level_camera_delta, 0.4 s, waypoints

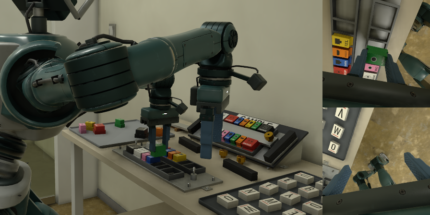R 108 223 767, 0 100 0, -29 0 -96, 110. L 3 353 1170, -1 100 1, -83 -1 -56, 36. Base. Camera 435, 1 19 98, 100 -3 0

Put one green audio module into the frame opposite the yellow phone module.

R500500500 L500504500500500500490 B500500500
